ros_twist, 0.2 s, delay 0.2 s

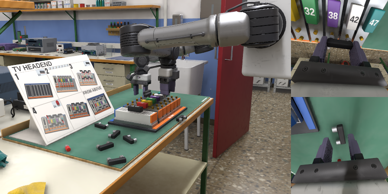R 645 -188 59, 2 3 -100, 100 8 2, 39. L 435 -61 122, 2 -1 -100, -2 -100 1, 54. Base. Camera -74 1098 417, 46 -85 -25, -88 -47 -1

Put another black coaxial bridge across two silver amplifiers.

right_twist: {linear: {x: 0.002, y: -0.001, z: -0.004}, angular: {x: -0.02, y: 0.01, z: -0.03}}
right_gripper: {position: 0.040}
left_twist: {linear: {x: 0.001, y: 0.001, z: -0.002}, angular: {x: 0.00, y: 0.00, z: 0.00}}
left_gripper: {position: 0.044}
cmd_vel: {linear: {x: 0.000, y: 0.000}, angular: {z: 0.00}}
